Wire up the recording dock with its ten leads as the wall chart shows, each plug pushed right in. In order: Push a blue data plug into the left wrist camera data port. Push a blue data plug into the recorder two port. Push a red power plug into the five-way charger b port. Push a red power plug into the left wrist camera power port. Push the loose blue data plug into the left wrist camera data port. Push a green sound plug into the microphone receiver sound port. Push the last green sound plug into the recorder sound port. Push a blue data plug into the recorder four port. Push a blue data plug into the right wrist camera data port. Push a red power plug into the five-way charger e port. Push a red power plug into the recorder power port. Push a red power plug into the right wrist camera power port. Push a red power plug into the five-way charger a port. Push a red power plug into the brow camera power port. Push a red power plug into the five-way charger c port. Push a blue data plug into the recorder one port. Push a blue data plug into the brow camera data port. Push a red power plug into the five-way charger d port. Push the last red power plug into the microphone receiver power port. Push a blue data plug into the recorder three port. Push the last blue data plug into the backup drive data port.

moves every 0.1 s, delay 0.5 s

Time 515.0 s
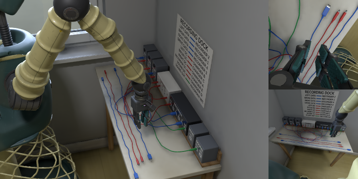C536 R506752532500600501410500457023e449595501

R500533493
R500532498
R500524500
R500515501
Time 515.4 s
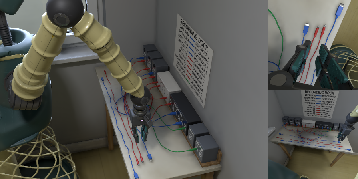C536 R505756512500600501403500474023e446596490

R500509501
R500506501
hold
hold
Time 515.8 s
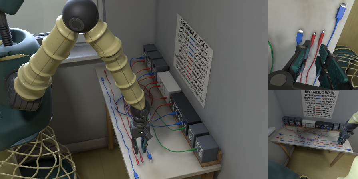C536 R505770509500600500403500476023e456602493

hold
hold
R503505500501501500492
R505511500
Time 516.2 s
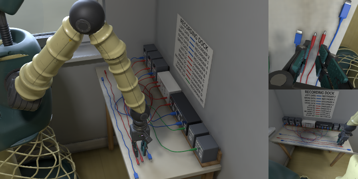C536 R505774509500600499403500476023e461605496

R505513500
R503511501
R500508501
R499507501
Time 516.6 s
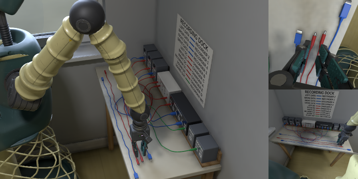C536 R505774509500600499403500476023e461605496

R500505500
R500504500
hold
R500502501500500500492
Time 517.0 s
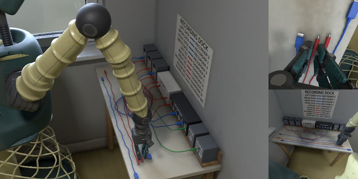C536 R507779509500600500403500477015e466609496

R500502501500500500485
hold
R499501500
hold
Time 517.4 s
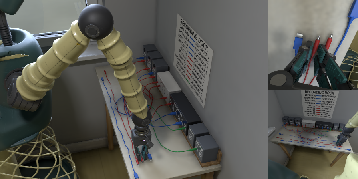C536 R507780509500600500403500477015e468610497

hold
R500490500e491494493
R500478500500498500500e481487488
R499463500500494500500e468479483
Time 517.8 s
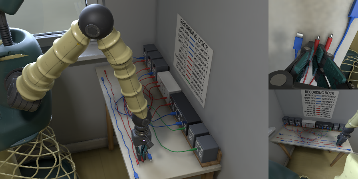C536 R507781509500600500403500477008e468610498

R499453502500490500500e460476479
R501452509500486500500e460479480
R503457518500483500500e467484484
R505472532499482501500e486493496
R506486544499482501500
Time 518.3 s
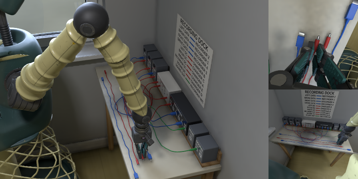C536 R507774509500600500403500474008e464608495

R507495551500481500500
R507498553501481500500
R507500553501481500500e520508515
R508501554501481500500e521510515
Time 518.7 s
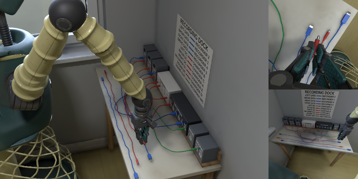C536 R508755515501600500411501454008e448599487

R508501554501481500500e520510518
R507500554501481500500e520510520
R506499554501481500500e520511520
R507500554501481500500e520512521
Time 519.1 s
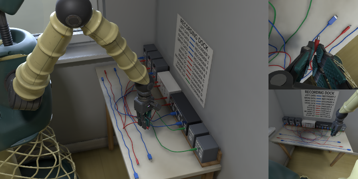C536 R510753536500600499427499431008e451599495

R507501553501481500500e520513522
R507500554501481500500e520514523
R507500554501482500500e519515524
R507500554501482500500e519516525
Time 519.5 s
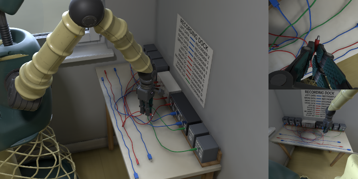C536 R514753559500600499450499414008e460602504

R507500554501481500500e519516525
R507501553501481500500e518517525
R507503552501482500500e517519527
R508506549501483499500e517520527
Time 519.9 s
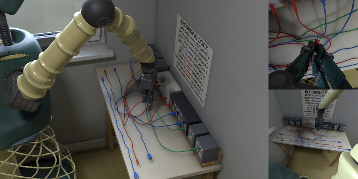C536 R517753582500600499476499403008e469607514

R507514539501486499500e516520525
R506523527501489500500
R505529517501493500500
R505530511501496499500
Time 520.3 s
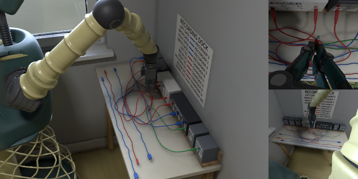C536 R520753605500600499504499400008e477614526

R506523507500498499500
R508512505500499500500
R508505503
R505502501
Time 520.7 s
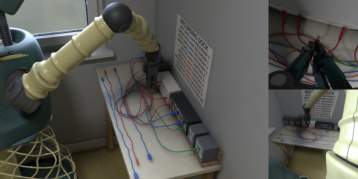C536 R523760620500600500523500403008e484624537

hold
hold
hold
hold
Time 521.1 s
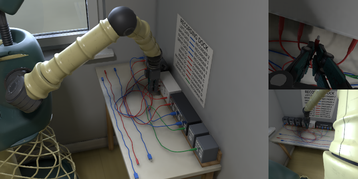C536 R526769623500600500526500403008e488630543

R501500500
R503500501500499500500
R504500501e503504498
R505501501e503504498
R505501502e503503500
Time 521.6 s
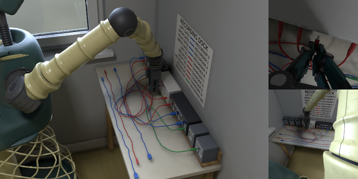C536 R527769624500600500526500403008e488631544

R505500502e502503501
R505500502e502503501
R506500502e502503500
R507500502500500499500e502503501
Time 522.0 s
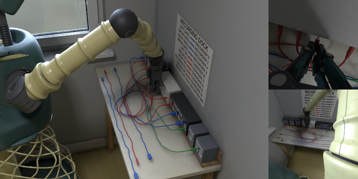C536 R528769624500600500527500404008e489632543

R508500502e502503501
R509500502e502503501
R511500503e501503501
R510500502e501502502
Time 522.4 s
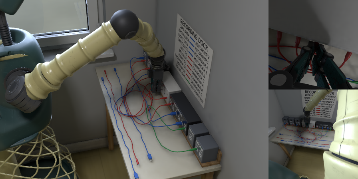C536 R530769625500600500527500404008e490633543

hold
hold
R508501502
hold
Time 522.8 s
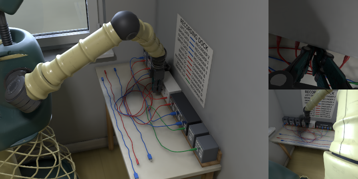C536 R531769625499600499527500404008e491635543

hold
R504500501
R501500500501500498511
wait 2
R499499500500500500500
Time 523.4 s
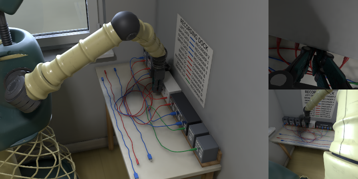C536 R531769625499600499527500404008e491635543

R498497500
R497488499
R495477498
R492468496500501500500
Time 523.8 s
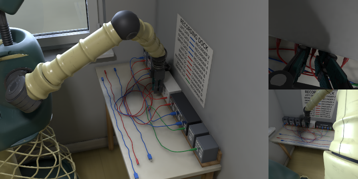C536 R532769625500600500527500404019e491634543

R491466491500503500510e486479483
R492474478500509500500e486480477
R493486464500514500500e487481474
R495494457500517501500
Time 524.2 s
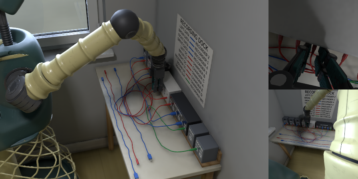C536 R531766625500600500527500404019e490633543

R496497455499519501500
R496499456499519500500
R496499456500518500500e486486477
R496499455500518500500e487488475
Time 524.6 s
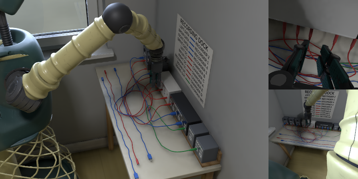C536 R527754618501600500518500402029e484624535

R496499455499519500500e486487478
R495499455499519501500e485487480
R494499456499518501500e485488481
R495499455499518500500e484488481
